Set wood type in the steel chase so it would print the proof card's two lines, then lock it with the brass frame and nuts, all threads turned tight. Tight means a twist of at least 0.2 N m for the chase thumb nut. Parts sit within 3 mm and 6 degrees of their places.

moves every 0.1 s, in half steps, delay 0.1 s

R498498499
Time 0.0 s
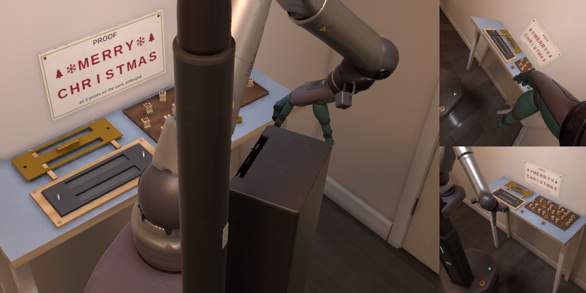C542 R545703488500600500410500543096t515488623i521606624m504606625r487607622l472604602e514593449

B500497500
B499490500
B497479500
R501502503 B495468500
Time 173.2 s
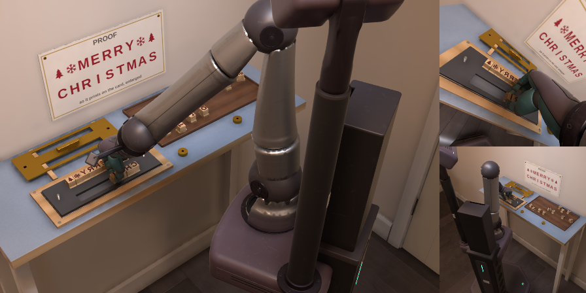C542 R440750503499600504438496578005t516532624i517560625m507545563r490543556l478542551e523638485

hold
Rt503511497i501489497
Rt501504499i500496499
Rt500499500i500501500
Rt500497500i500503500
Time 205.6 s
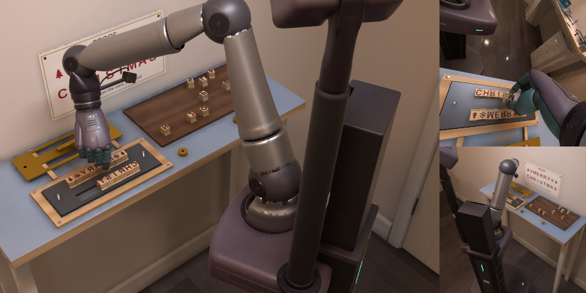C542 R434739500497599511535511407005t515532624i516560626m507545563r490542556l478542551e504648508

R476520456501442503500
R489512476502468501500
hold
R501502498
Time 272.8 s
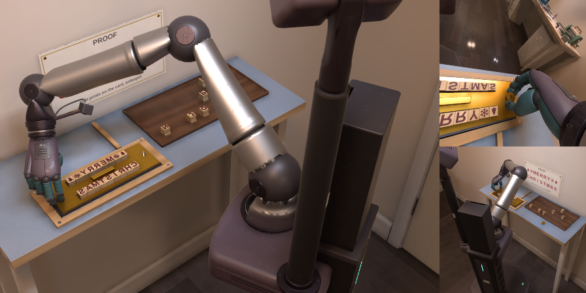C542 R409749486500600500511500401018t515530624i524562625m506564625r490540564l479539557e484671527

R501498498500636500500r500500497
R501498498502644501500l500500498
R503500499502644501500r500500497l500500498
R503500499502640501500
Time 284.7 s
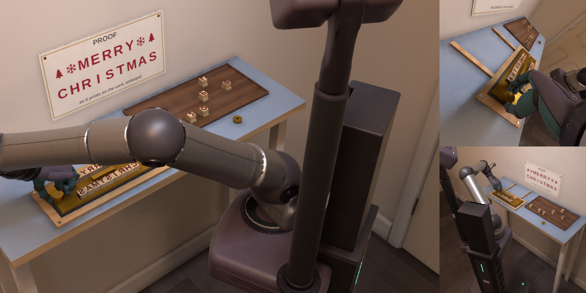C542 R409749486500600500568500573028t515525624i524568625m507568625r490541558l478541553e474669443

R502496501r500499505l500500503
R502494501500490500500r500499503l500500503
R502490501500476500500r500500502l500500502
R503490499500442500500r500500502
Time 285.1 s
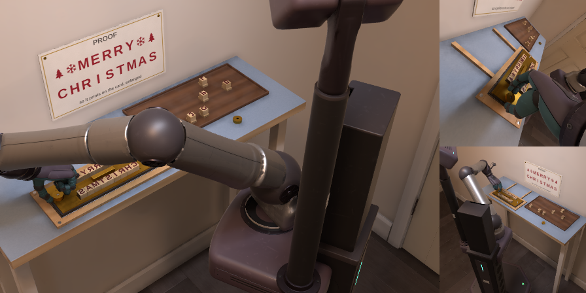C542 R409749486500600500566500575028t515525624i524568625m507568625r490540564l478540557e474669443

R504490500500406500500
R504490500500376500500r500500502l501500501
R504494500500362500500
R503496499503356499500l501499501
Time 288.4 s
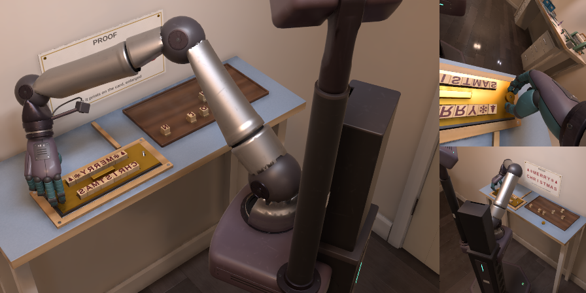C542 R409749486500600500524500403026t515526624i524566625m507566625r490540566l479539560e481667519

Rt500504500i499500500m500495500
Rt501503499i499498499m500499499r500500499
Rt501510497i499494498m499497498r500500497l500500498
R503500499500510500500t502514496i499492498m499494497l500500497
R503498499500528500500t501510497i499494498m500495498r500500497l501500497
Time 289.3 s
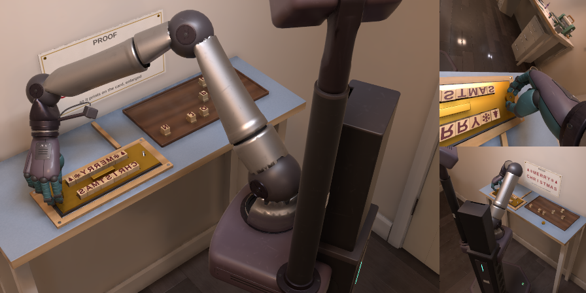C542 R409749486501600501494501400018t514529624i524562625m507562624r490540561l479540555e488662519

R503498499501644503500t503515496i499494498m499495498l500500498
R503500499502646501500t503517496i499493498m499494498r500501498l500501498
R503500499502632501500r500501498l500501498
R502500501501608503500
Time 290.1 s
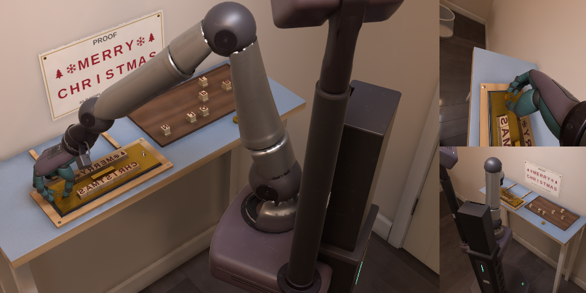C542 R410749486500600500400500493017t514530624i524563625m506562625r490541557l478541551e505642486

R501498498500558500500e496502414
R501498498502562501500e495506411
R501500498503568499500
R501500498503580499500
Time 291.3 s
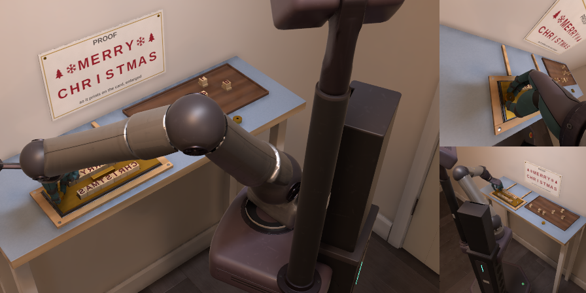C542 R410749486499600499505501600017t514530624i524562625m506561625r490543556l478542551e489659437

R501498498499600497500
R502498501499566497500
R502498501499534497500
hold
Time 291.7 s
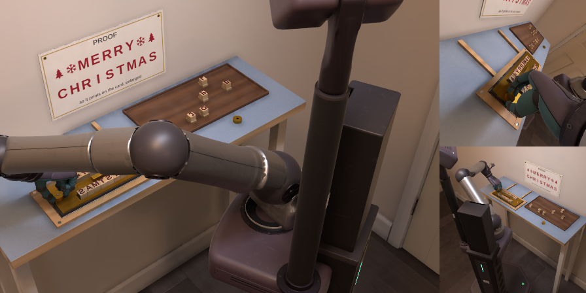C542 R409749486499600500564500577017t514530624i524562625m506562625r490543556l478542551e475671437

hold
hold
Rt504513496i498493498m500495498
Rt501505499i499497499m500498499
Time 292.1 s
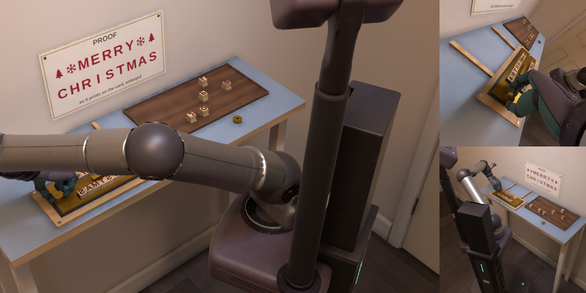C542 R409749486500600500569500573017t514530624i524562625m506562625r490543556l478542551e473672438

Rt500499500i500501500m500501500
Rt500497500i501503500m500503500
Rt500497500i500504500m500504500
hold
R503498499t501499500m500503500r500499501l500499501
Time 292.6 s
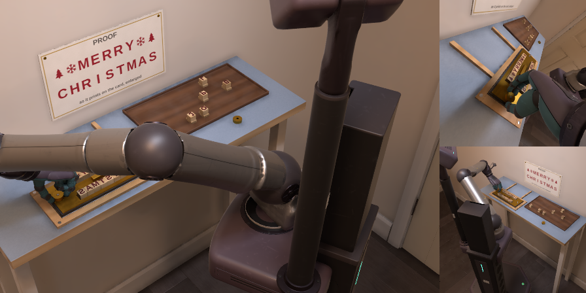C542 R409749486500600500569500573023t513527624i525565625m506565625r490543556l478542551e473672438

R503496499i500501500r500497503l500499504
R503496499500498500500r500498506l500499503
R503492499500486500500i500501500m500501500r500499504l501499506
R502490501500470500500r500500503l501499504
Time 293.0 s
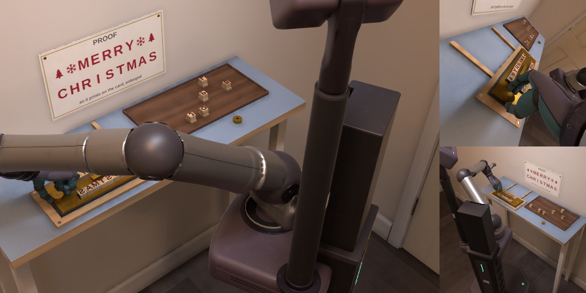C542 R409749486500600500568500573027t514526624i524567625m506567625r490540559l478540554e473672438

R503488499500434500500r500500502l501499504
R503490502500398500500r500500502l500500502
R504492500500372500500r500500502
R504494500500358500500r500500502l500500501
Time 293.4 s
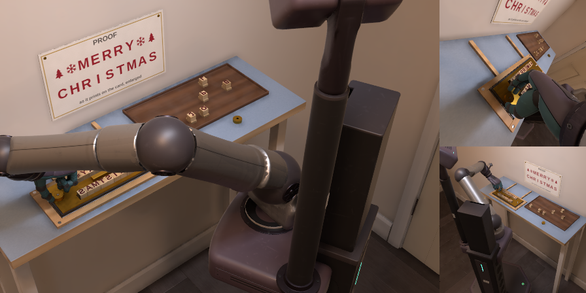C542 R409748486501600500541500591027t514526624i524568625m506568625r490540563l479539559e481666436

R503498499500354500500r500500502
R503500499499354502500
R503500499501366503500
R503500499499378502500
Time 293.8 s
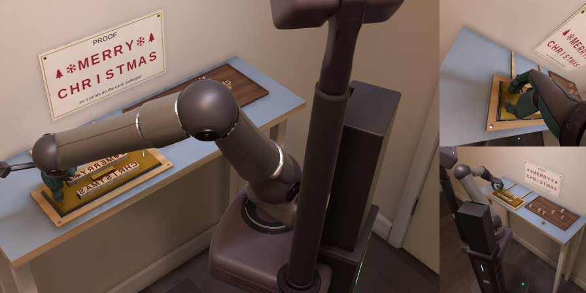C542 R409748486501600500459501591027t514526624i524568625m506568625r490540566l479539560e498651444

R502498497499392502500
R503496499499408502500
R502494501501422503500
R502496504501432503500e512488589
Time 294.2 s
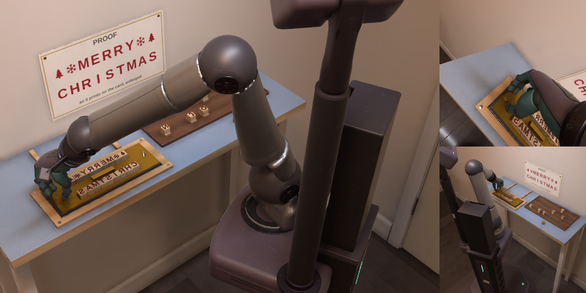C542 R410748485502600500411502545027t514526624i524568625m506568625r490540566l479539560e505643463

R501496503499438502500
R502496504499440502500e504498579
R501496503499438502500
R502496501499432502500e496508583
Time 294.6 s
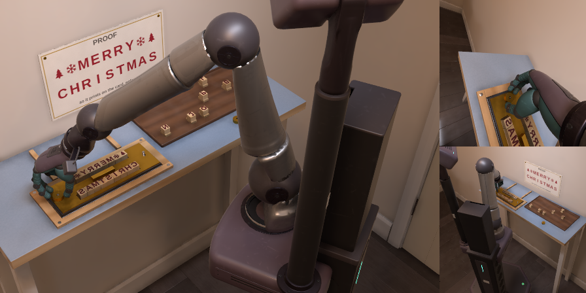C542 R410748485501600500400501508027t514526624i524568625m506568625r490540566l479539560e506641478

R502498501499426502500
R502496501499408502500
R502498501499386502500
R502496501497366501500
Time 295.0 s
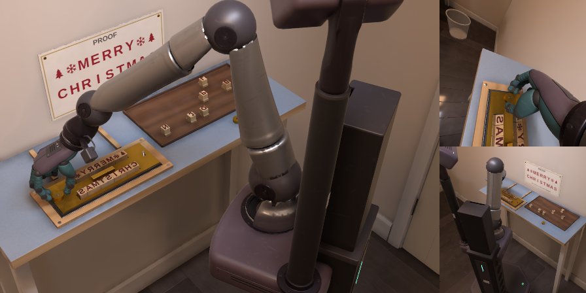C542 R410748485501600501406501465027t514526624i524568625m506568625r490540566l479539560e505643493

R502498501497358501500e428564594
R503502502498356499500
R503508502500356500500
R505512503501378498500
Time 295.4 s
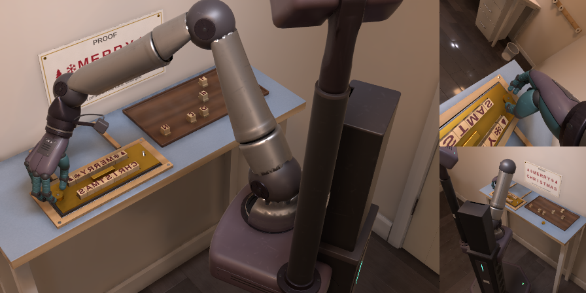C542 R409747485500600500460500408027t514526624i524568625m506568625r490540566l479539560e494653510

R504512505501410498500
R505508503501446498500
hold
hold
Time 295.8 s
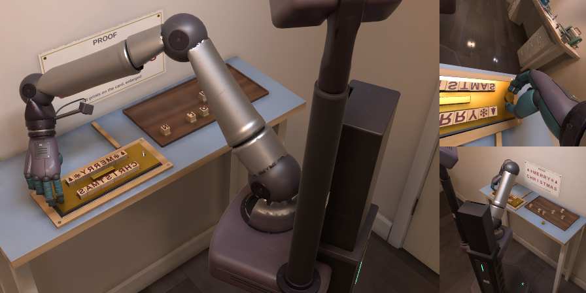C542 R409749486500600500519500402027t514526624i524568625m506568625r490540566l479539560e482664515

hold
hold
R502502501t501503500i500496500m501496500
R502502501501500498500
Ri500496500m500496500
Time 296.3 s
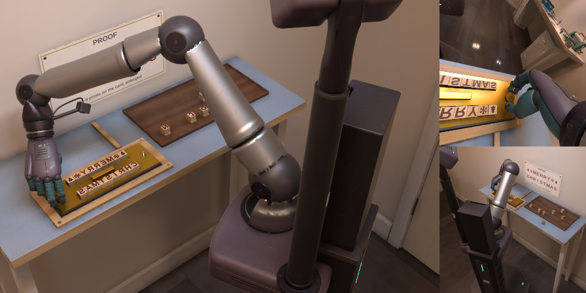C542 R409749486500600500523500403026t514526624i524567625m506567625r490540566l479539560e481664515

R503500499t500502500i500496500m500496500
Rt500498500i499500500m500501500
R503500499500502500500t501505499i499498499m500498499l500500499
R502500501500518500500t501512497i499496498m500496498r500500497l501500497
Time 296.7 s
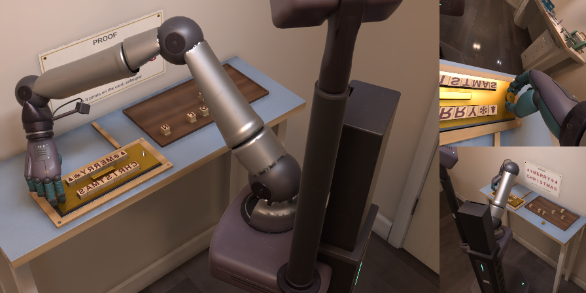C542 R409749486501600500523500403022t515527624i524564625m506564625r490540566l479539560e481665514

R502498501500540500500t502516496i499493498m499493497
R503498499501578503500i499493498r500500497l501501497
R503498499501610503500i499492498m500493498r500500497l501500497
R503498499501634503500t502514496l500500498
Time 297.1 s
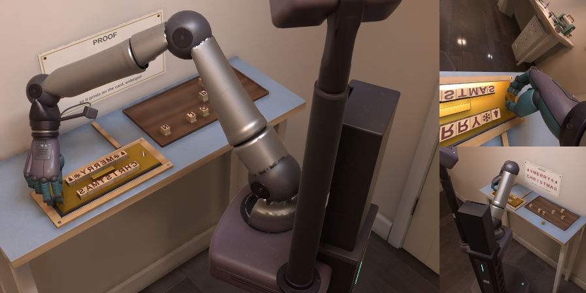C542 R409750486501600501494501400018t515530624i524563625m506562624r490540562l479540556e485661514

R503498499500642500500r500500497l500500498
R503500499500646500500m500495498r500500497l500500498
R503500499502642501500
R504500500501624503500t503515496r500501498l500501498
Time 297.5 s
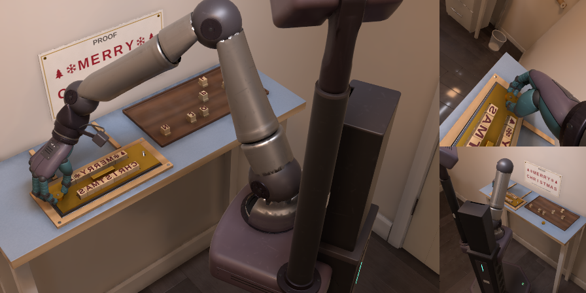C542 R409750486502600500421502438017t514530624i524562625m506562624r490540559l479540553e499648504

R503500499501602503500
R502500501501582503500
R503500499502568501500t504514496i498492498r499501499l500501499
R503500499502562501500e498496406
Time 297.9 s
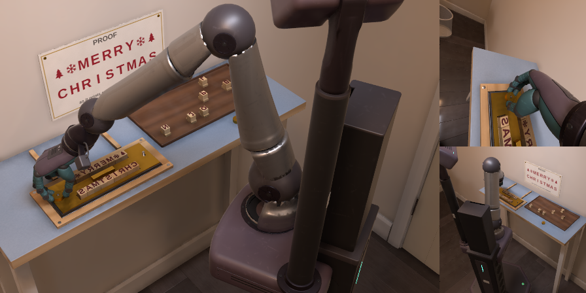C542 R410750486501600500400501494017t513530624i524563625m507562624r490541557l479541552e504642486

R503500499502558501500
R503500499502560501500t504514496r500502499e495508409
R502500501503566499500
R502500501503576499500
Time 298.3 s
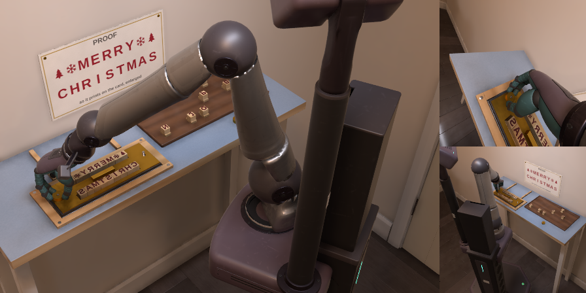C542 R410750485500600499404500530018t513531624i525563625m506563625r490542556l478541551e504642470

R501500503503590499500t506514496i497491497m499493498e477538369
R502500504503602499500
R503500507504620498500t509514496
R505500508504634498500i497494498
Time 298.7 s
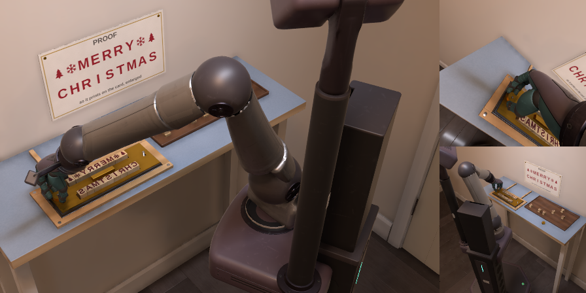C542 R409750485500600499433501574017t515530624i524561625m505564625r490543556l478541551e502647450

R503498502504644498500t502515495
R503498499503646499500
R503500499501646498500t498515496
R503500499501642498500
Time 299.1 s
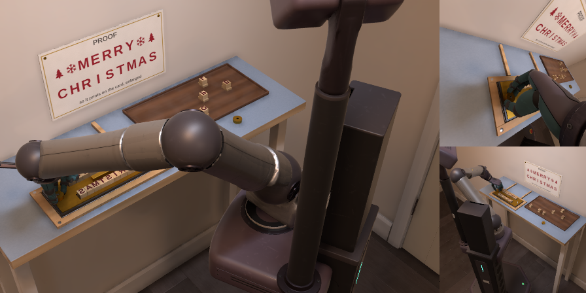C542 R409750486499600500510500599017t518530624i524562625m505562625r490543556l478541551e490662433

R503500499501618498500
R506500499499586497500
R506500499499550497500
hold
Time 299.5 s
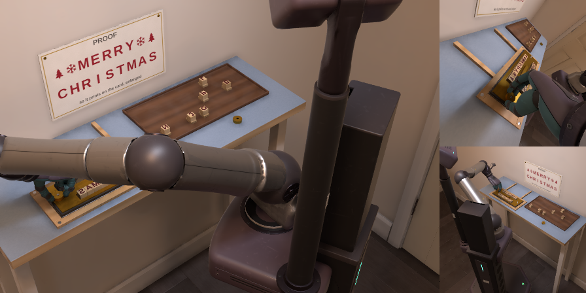C542 R409750486499600501569500572017t516530624i524562625m505563625r490543556l478541551e474675434

Rt499514495i499494498
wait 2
Rt499508498i499497499m501496498
Rt500501500i499500500m500499500
Rt500498500i500502500m500502500
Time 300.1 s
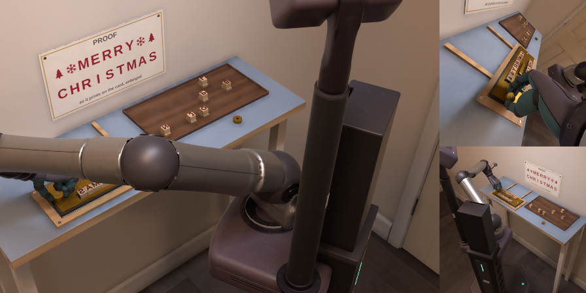C542 R409750486500600501574500568018t516530624i524562625m506563625r490543556l478541551e472677435

Rt500496500i500504500m499504500
hold
hold
Rt500501500
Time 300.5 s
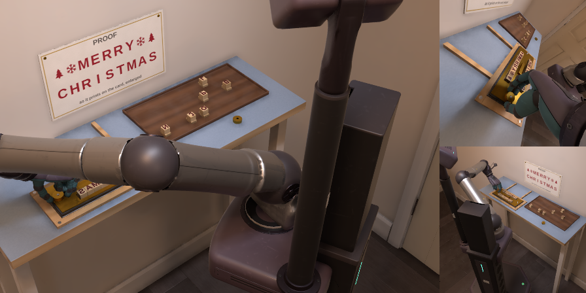C542 R410750486500600501573499568025t516526624i524566625m505566625r490543556l478541551e472677435

Rt500501500i500501500
R502496501
R502490501m501501500
R502476501t499495500i500506500m501506500r500499504l500500502
R502458501500496500500l500499503
R503452499500484500500t499495500r500498507l501497504
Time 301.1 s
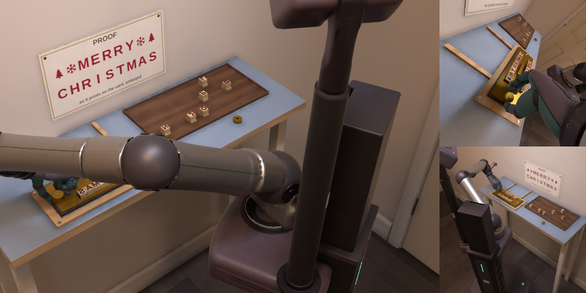C542 R409748486500600501573499568031t516524624i524569625m506570625r490542558l478541552e472676435

R503458499500462500500l501498505
R503472502500436500500r500501503l500500503
R504484505500410500500r500500502l500500503
R504494524500394500500r500500502
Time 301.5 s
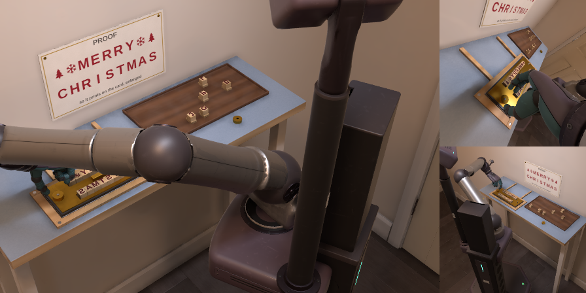C542 R409741486500600500554499584036t515521624i524572625m506572625r490541564l478539557e477671434

R507498556500386500500
R512498603500384500500r500499501l500500501
R522498647500382500500
R533498664500390500500
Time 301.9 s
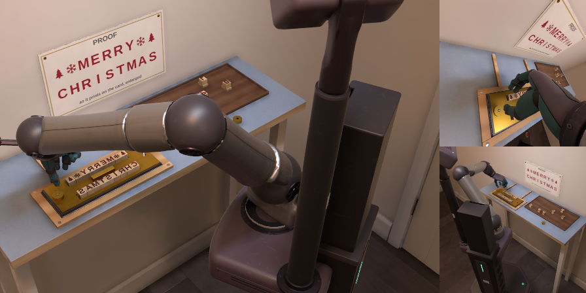C542 R410741497501600500490500599037t515521624i524572625m506572625r490540566l478539559e491657438

R542500646499406502500
R548498618501420503500
R552498597501430503500e555460614
R555496578501438503500e557470596
